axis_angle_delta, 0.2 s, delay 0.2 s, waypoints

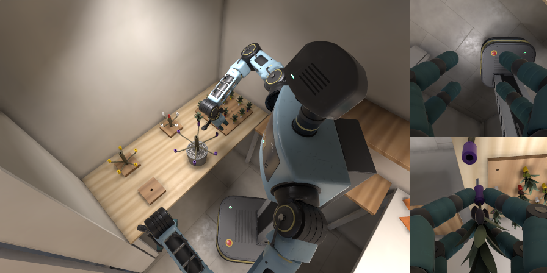R 269 -345 237, -29 -31 -91, 73 -68 0, 4, tips 19 -9 129, 19 11 130, -19 5 129, -19 -5 129. L 431 244 294, 0 0 -100, 0 -100 0, 39, tips 19 27 131, 19 -28 131, -19 -28 131, -19 28 131. Base. Camera 289 386 1201, 5 -55 -83, -99 -10 1

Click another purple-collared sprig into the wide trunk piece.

right position: 0.6 1.9 1.5; rotation: -0.08 0.65 -0.75 0.6; gripper: 0.0; thumb: 0.0 0.8 -0.3; index: 0.0 -1.6 -0.7; middle: 0.0 -1.3 -0.8; ring: 0.0 1.4 -0.7
left position: 0.0 0.0 0.0; rotation: -0.53 -0.85 0.00 0.1; gripper: 3.9; thumb: 0.0 0.0 0.0; index: 0.0 0.0 0.1; middle: 0.0 0.0 0.1; ring: 0.0 0.0 0.0
base: 0.0 0.0 0.0
